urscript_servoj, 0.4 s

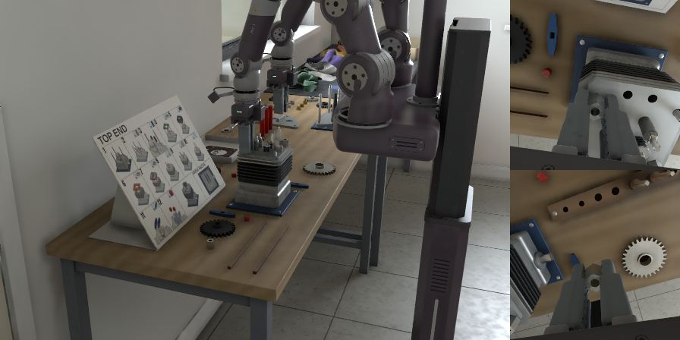R joints -8 3 42 107 0 28 -164, 363 -146 213, 0 0 -100, -15 -99 0, 16. L joints -16 21 30 108 -1 21 -164, 379 98 171, 0 1 -100, -2 -100 -1, 16. Torso joints 839. Base. Camera -159 1514 694, 32 -88 -36, -94 -34 0
servoj([-0.1373, 0.0521, 0.7323, 1.8612, 0.0063, 0.4958, -2.8637]) # right
rq_move(212) # right
servoj([-0.2810, 0.3618, 0.5202, 1.8893, -0.0132, 0.3746, -2.8671]) # left
rq_move(211) # left
set_torso([0.839])
set_base([0.000, 0.000, 0.0000])

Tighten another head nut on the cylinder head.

rq_move(255) # right
servoj([-0.2767, 0.3591, 0.5230, 1.8865, -0.0018, 0.3796, -2.3158]) # left
rq_move(170) # left
set_base([0.000, 0.000, -0.0001])
